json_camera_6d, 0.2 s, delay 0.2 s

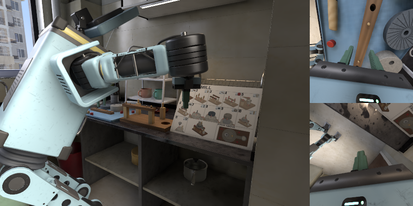R 132 11 790, 1 98 20, 99 -3 12, 0. L -423 13 1457, -1 98 19, 59 -15 80, 48. Base. Camera 363, 1 -98 -19
{"right": {"position": [0.132, 0.011, 0.790], "rotation": [-0.125, -0.193, 0.973, 0.992, -0.029, 0.121], "gripper": 0.000}, "left": {"position": [-0.423, 0.013, 1.457], "rotation": [-0.809, -0.120, 0.576, 0.588, -0.148, 0.795], "gripper": 0.048}, "base": [0.000, 0.000, 0.000]}

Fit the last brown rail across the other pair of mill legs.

{"right": {"position": [0.132, 0.011, 0.790], "rotation": [-0.125, -0.193, 0.973, 0.992, -0.029, 0.121], "gripper": 0.000}, "left": {"position": [-0.423, 0.053, 1.469], "rotation": [-0.809, -0.120, 0.576, 0.588, -0.149, 0.795], "gripper": 0.048}, "base": [0.000, 0.000, 0.000]}
